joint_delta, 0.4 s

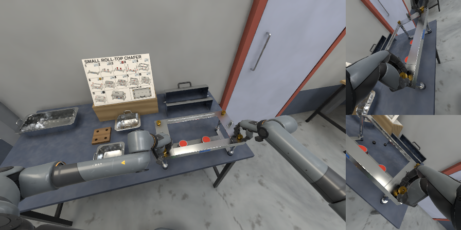R joints 15 53 -24 101 56 -54 -3, 589 -296 188, 0 0 -100, 87 50 0, 24, tips 17 27 123, 25 67 124, 6 68 124, -13 41 61. L joints 23 57 -60 128 20 -57 47, 456 88 190, 0 1 -100, -86 51 1, 19, tips 18 -30 122, 25 -62 122, 6 -68 124, -13 -41 58. Torso joints 801. Base. Camera 130 11 778, 70 8 -71, 12 -99 0

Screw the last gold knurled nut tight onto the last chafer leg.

R565510500415732441157497t500503501i500500500m500500501r500500506 L456395505485339314703481t501482494i500504500m500510497r500501505 T501 B500500500
